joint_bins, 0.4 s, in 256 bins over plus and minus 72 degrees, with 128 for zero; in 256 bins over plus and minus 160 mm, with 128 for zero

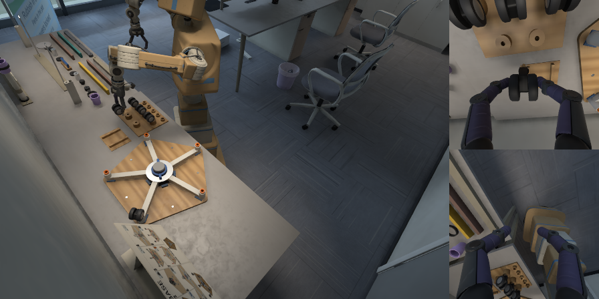R joints 133 57 -128 129 -75 16 -29, 302 -363 188, 0 0 -100, -100 -9 0, 46, tips 0 -31 146, 0 31 147. L joints 112 15 -119 100 -66 7 108, 426 174 141, 15 6 -99, -42 91 -1, 40, tips 0 27 145, 0 -29 146. Torso joints 502. Base. Camera 194 1295 1067, -22 -61 -76, -97 24 9

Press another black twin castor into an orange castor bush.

128 128 128 128 128 128 128 92 128 128 128 128 128 128 136 159 116 130 134 128 82 51 128 128 128 128 128 128 129 128 128 128
